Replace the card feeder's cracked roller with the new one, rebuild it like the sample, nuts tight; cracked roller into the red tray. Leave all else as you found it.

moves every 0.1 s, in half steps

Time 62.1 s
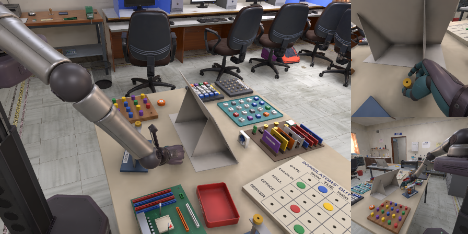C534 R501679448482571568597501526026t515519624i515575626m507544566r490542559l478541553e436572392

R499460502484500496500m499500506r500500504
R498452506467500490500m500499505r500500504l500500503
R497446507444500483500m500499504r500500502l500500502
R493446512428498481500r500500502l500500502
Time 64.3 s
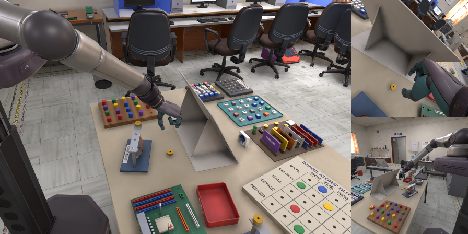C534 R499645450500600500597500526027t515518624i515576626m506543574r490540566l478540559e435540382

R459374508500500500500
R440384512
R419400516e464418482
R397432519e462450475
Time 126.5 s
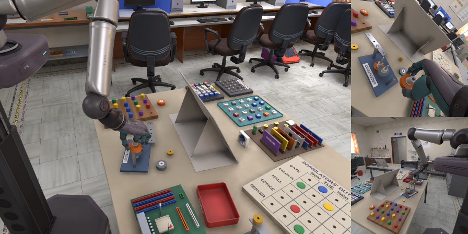C534 R469649418500600501587500549036t515519624i524571626m506571625r490542556l478542551e449527453

R506602434502532501500e521592446
R502614454500532500500e515602454
R500612472498526499500
R499604485499520497500
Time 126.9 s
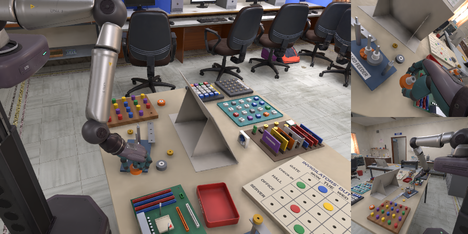C534 R470667409499600502595500532036t515519624i524571626m506571625r490542556l478542551e452543444

R498582493501512498500t500514498i499492498m501493498
R499562497
R498540499
R498522499
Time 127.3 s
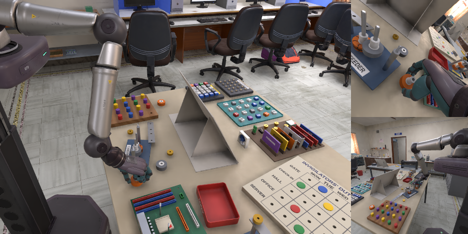C534 R470679408500600502596499527037t515519624i524571625m507571625r490542556l478542551e452553440

R498510499
hold
hold
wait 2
Rt500512498i499495499m500495499
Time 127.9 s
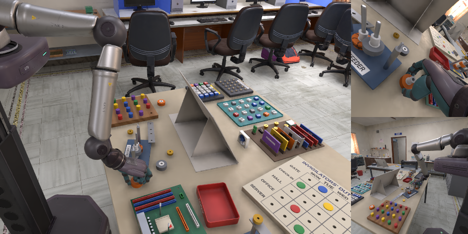C534 R470681408500600502596499527037t515519624i524570625m507571625r490542556l478542551e452555440

R498498499t500504500i500498500m500498500
Rt500499500i500501500m500501500
R498496499t500497500i500503500m500503500
R498486499t500495500i500505500m500505500e499492513
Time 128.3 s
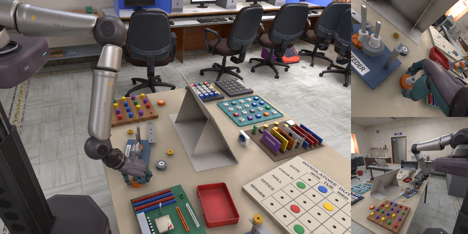C534 R470681408500600502596499527040t515517625i524572625m507572626r490542556l478542551e452554440

R497472501t500484499i500518499m500519499r500500503l501498502e501480515
R498450499t500488500i500515500m500516500r500499504l500499503
R497430501t500493500r500498507l501498506
R499412504498496499500m500502500r500500504
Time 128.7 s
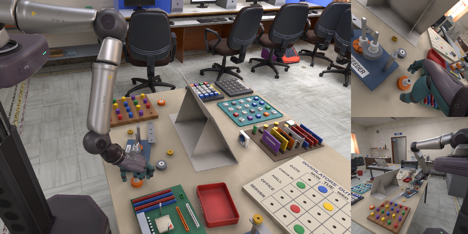C534 R470674408500600502596499527070t515504624i524588625m507589626r490541560l478540555e452549442

R496404511498492499500r500501503l500500503
R493402529498486499500r500500502l500500502e493414542
R490408550499480502500r500500502e486420555
R486430578499476502500
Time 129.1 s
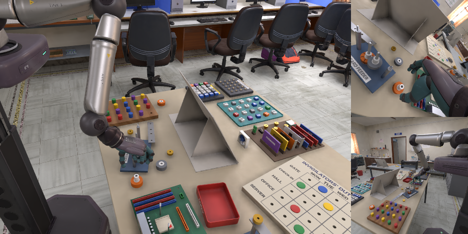C534 R470657412501600501594499533069t514504625i524589625m507589626r490541564l478539558e451534449

R484454594500476500500r500499501l501500501
R481476606500476500500r500499501
R481490608500476500500
R482502598500478500500e476490568
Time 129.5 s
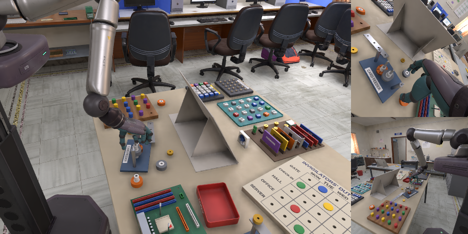C534 R467651429500600500589500547069t514504625i524589625m507589626r490541565l479539559e447527461

R485510580500482500500r500500501
R489512551500488500500
R493512525500492500500
R497508507
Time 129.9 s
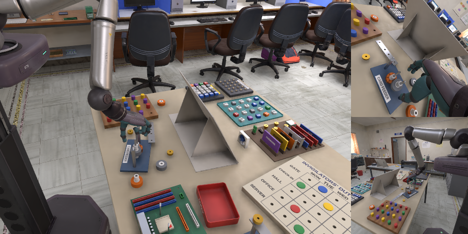C534 R465653440500600500584500554069t515504625i524589625m507589626r490541566l479539559e445527468

R497504501
hold
hold
hold
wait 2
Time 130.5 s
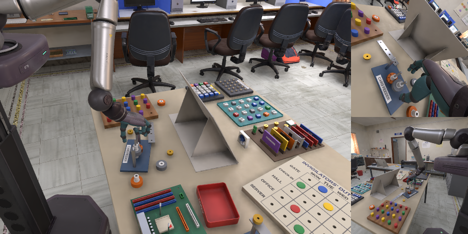C534 R465654441500600500584500555069t515504625i524589625m507589626r490541566l479539559e445528468

R499516497t500504500i500495500m500495500
R499534497
R499554497m500495500
R497562497t500504500i500495500m500495500
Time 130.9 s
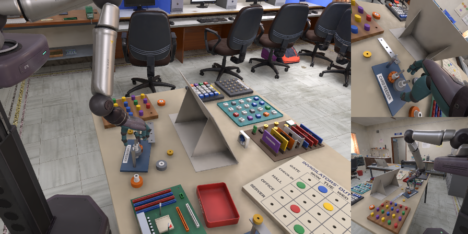C534 R465660441500600500584500555061t515508625i524584625m507584626r490541566l479539559e446532467

R498566499i500495500m500495500
R498564499t500504500i500495500m500495500e506562496
R498552499t500504500i500495500m500495500e501552496
R496534499t500504500i500495500m500494500e499536502
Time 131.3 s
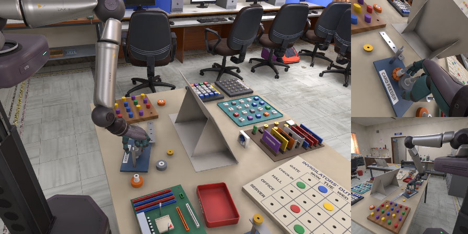C534 R465670441500600500584500555049t515513625i524577626m507577626r490541566l479539559e447542466

R498516499t500504500i500495500m500494500e500516500
Rt500504500i500495500m500494500
Rt500505500i500495500m500494500
Rt500505500i500495500m500494500
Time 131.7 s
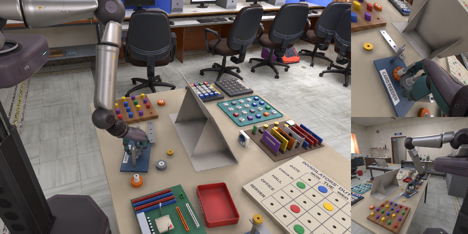C534 R465672441500600500584500555039t515517625i524572626m507571626r490541566l479539559e447545466

Rt500505500i500494500m500500499
R497500497t500504500i500498500m499497499
Rt501509498i499497499m499494498r500500498l500500499
R497498497t501511498i499496498m500493498r500500497l500500497
